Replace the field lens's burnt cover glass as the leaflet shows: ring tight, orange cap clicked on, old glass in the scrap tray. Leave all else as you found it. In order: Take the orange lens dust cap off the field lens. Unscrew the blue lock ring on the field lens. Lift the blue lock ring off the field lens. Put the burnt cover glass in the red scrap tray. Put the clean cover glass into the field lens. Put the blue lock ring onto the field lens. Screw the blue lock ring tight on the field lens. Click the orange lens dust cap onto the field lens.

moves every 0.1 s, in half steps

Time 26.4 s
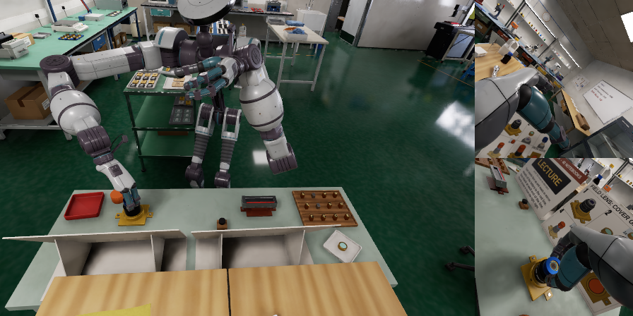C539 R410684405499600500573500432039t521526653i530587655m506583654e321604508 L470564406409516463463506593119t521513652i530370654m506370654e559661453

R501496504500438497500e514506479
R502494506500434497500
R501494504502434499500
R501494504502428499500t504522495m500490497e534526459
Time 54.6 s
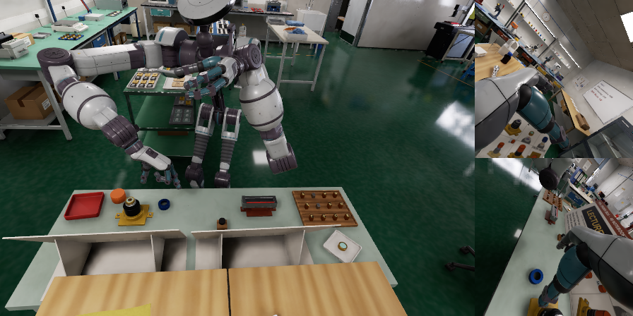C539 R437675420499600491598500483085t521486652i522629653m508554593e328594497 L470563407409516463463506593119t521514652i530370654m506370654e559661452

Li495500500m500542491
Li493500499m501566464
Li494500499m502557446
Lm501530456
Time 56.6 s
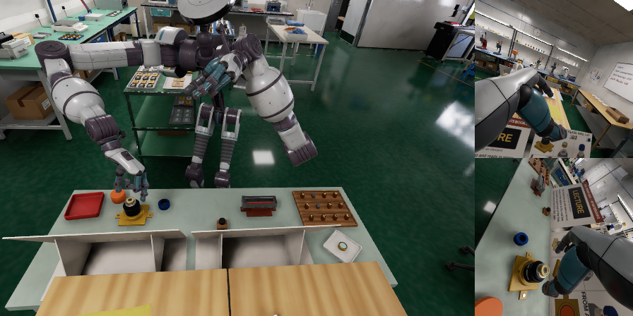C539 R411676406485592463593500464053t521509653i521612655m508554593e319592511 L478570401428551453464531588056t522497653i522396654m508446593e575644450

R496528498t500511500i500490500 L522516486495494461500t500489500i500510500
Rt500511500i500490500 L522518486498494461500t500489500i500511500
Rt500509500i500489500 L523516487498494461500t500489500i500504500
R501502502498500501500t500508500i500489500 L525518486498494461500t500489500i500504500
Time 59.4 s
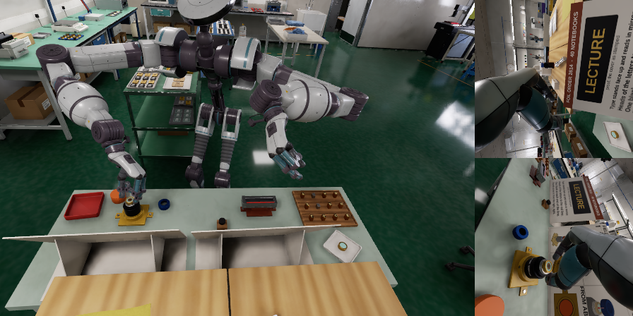C539 R410679405482588457592500461024t521527654i522589654m508555593e318595512 L558621388573562470535504594026t521474653i522410654m508446593e625606483

L598558506526514495500
L596558508527518499500
L596558508526520505500
L595560506526520511500
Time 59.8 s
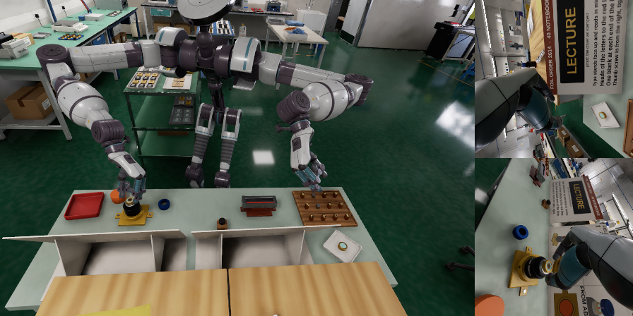C539 R410679405482588457592500461024t521527654i522589654m508555593e318595512 L579634389571565474546485588026t521474653i522410654m508446593e636597503

L594564504523522517500
L591568501521524522500
L588572496517524525500
L580578490511522532500e510472550
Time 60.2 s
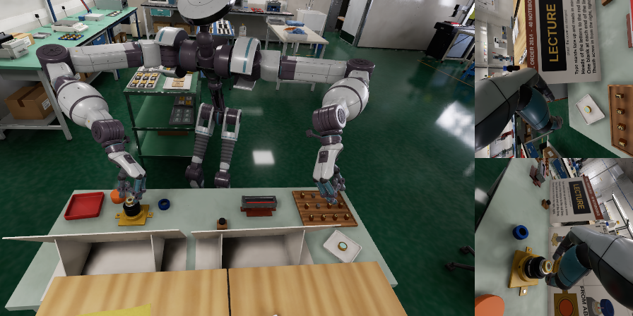C539 R410679405482588457592500461024t521527654i522589654m508555593e318595512 L595646390560576475559478578026t521474653i522410654m508446593e640587518

L566584478502516536500e505490526
L549588468494508535500e501502504
L526576465491500527500e500512493
L507556470489494518500
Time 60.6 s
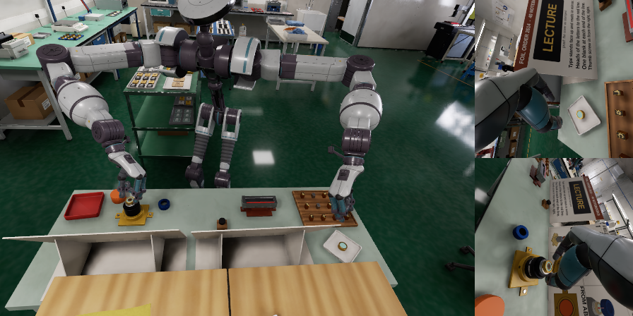C539 R411679405481588457592500461024t521527654i522589654m508555593e318595512 L608666384537588470569495572026t521474653i522410654m508446593e641587521

L496530481493496510500
L495512494
L497500500498500501500
hold
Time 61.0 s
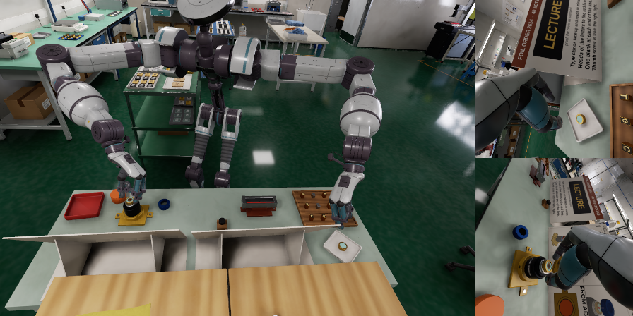C539 R410679405481588457592500461024t521527654i522589654m508555593e318595512 L607670382534589468568500573026t521474653i522410654m508446593e641588520

hold
hold
hold
R500506500
R500512500
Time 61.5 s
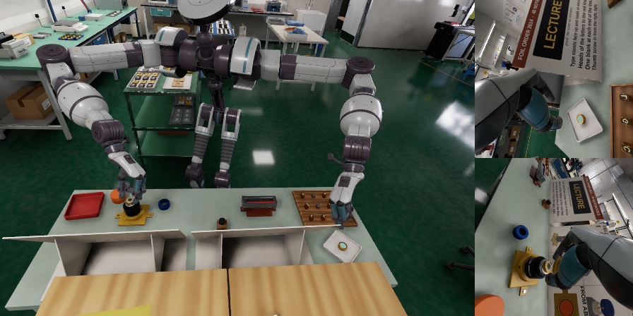C539 R410680405481588457592500461024t521527654i522589654m508555593e318595512 L607670382534588468568500573026t521474653i522410654m508446593e641588520

R499516498
R499514498
R500508500
hold
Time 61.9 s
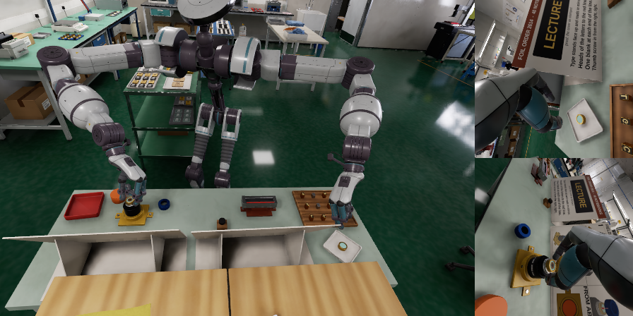C539 R410683405481588457592500461024t521527654i522589654m508555593e318597512 L607670382534588468568500573026t521474653i522410654m508446593e641588520

hold
R500500500t500504499i500499500
Rt500508500i500496501
Rt500506500i500496500
Rt500504500i501495500
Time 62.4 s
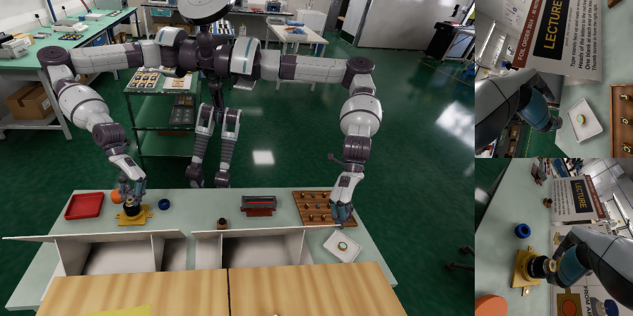C539 R410683405481588457592500461017t521533653i522586655m508555593e318597512 L607670382534588468568500573026t521474653i522410654m508446593e641588520

Rt500499500i501494500
hold
Rt500502499i500499499
Rt501506499i501496499m500500498
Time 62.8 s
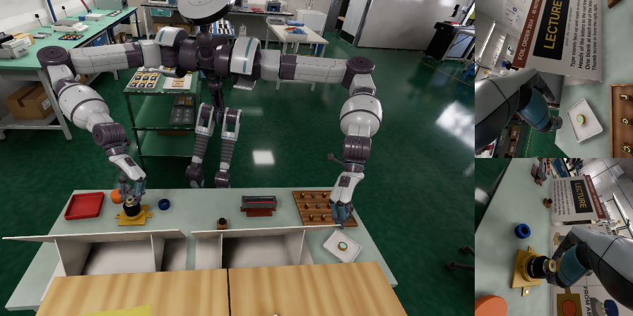C539 R410682405482588457592500461016t521532653i523582655m508555593e318597512 L607670382534588468568500573026t521474653i522410654m508446593e641588520

Rm500499496
hold
Rt500505499i500494499m500500496
Rt500506499m500500496
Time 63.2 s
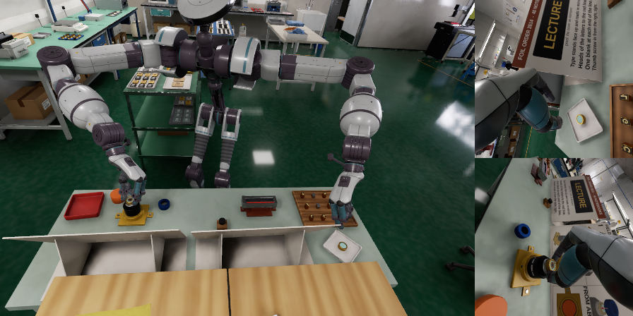C539 R410682405482588457592500461013t521534653i523582655m509554589e318597512 L607670382534588468568500573026t521474653i522410654m508446593e641588520

Rm500500496
Ri501494498m500500496
Rt501507499m500500496
R500498500i501493499m500500496 L502504499t500499500i500501500
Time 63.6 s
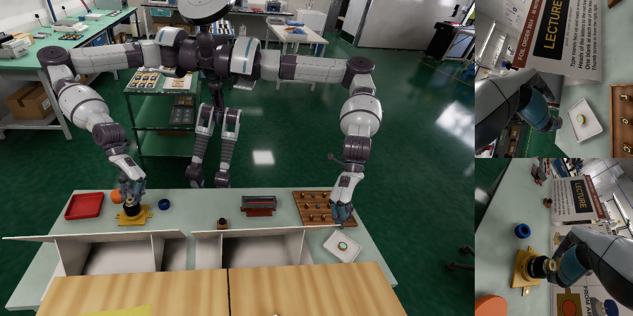C539 R410682405482588457592500461013t521534653i523582655m509554583e318597512 L607670382534588468568500573026t521474653i522410654m508446593e641588520

R500488500500502500500i501493499m500501497 L508526494t500497500i500502500
R497476500m500501497e496484505 L516550491t501490499i501510499m500500497
R480468503500506500500i501492498m500501498e489478518 L522562489t500500501i499500500m500499500
R453468508500510500500e481480534 L524562489499498498500t500502500i500498500m500500501
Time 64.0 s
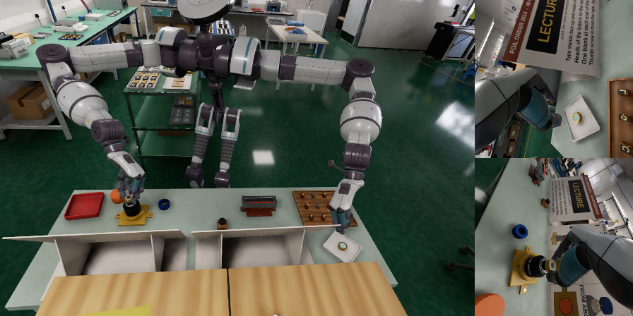C539 R409678405481588457591500459013t521535653i523582655m509555579e317594513 L610678380534589468568500573018t522469653i523416654m508446591e640590517

R422482514500514500500t501507498e471490555 L522562489
R400498518500514500500e466498568 L520560490t500501500
R390508518500514500500e466498574 L520556490
R390510518500514500500e470500570 L518552491
